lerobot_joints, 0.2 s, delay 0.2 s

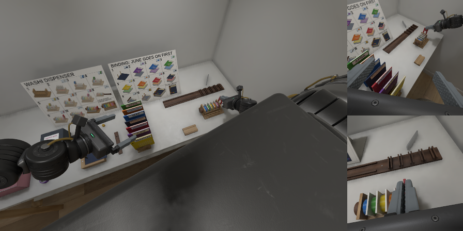R joints -2 74 -64 97 33 -23 -102, 405 -566 912, 79 -13 -60, -16 -99 0, 4. L joints 56 42 -74 142 -41 -35 -99, 378 26 1159, 29 -80 -53, -95 -30 -6, 110. Torso joints 928. Base. Camera 107 -34 1607, 43 -25 -87, -50 -87 0
{"right_j1.pos": -1.9, "right_j2.pos": 73.7, "right_j3.pos": -63.7, "right_j4.pos": 97.2, "right_j5.pos": 32.6, "right_j6.pos": -22.5, "right_j7.pos": -102.1, "right_grip.pos": 3, "left_j1.pos": 56.2, "left_j2.pos": 41.6, "left_j3.pos": -73.6, "left_j4.pos": 141.6, "left_j5.pos": -40.7, "left_j6.pos": -34.8, "left_j7.pos": -98.6, "left_grip.pos": 100, "t1.pos": 928.3, "forward.pos": 0.0, "left.pos": 0.0, "turn_left.pos": 0.0}

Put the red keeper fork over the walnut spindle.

{"right_j1.pos": -1.7, "right_j2.pos": 70.4, "right_j3.pos": -63.9, "right_j4.pos": 92.8, "right_j5.pos": 32.6, "right_j6.pos": -20.7, "right_j7.pos": -102.6, "right_grip.pos": 0, "left_j1.pos": 56.2, "left_j2.pos": 41.5, "left_j3.pos": -73.6, "left_j4.pos": 141.5, "left_j5.pos": -40.7, "left_j6.pos": -34.8, "left_j7.pos": -98.6, "left_grip.pos": 100, "t1.pos": 928.3, "forward.pos": 0.0, "left.pos": -0.1, "turn_left.pos": 0.0}
